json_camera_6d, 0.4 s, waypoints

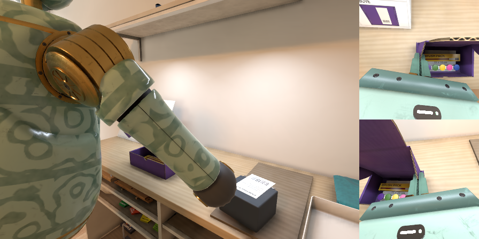R -15 102 771, 42 36 83, 88 5 -46, 2. L -186 59 909, 38 75 53, 64 20 -74, 2. Base. Camera 394, -1 -98 -21
{"right": {"position": [-0.015, 0.102, 0.771], "rotation": [0.206, -0.931, 0.301, 0.884, 0.045, -0.464], "gripper": 0.002}, "left": {"position": [-0.186, 0.059, 0.909], "rotation": [0.668, -0.626, 0.403, 0.637, 0.202, -0.744], "gripper": 0.002}, "base": [0.000, 0.000, 0.000]}

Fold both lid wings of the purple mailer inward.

{"right": {"position": [-0.035, 0.126, 0.773], "rotation": [0.212, -0.975, -0.059, 0.721, 0.197, -0.665], "gripper": 0.000}, "left": {"position": [-0.190, 0.088, 0.891], "rotation": [0.335, -0.859, 0.388, 0.823, 0.065, -0.565], "gripper": 0.000}, "base": [0.000, 0.000, 0.000]}
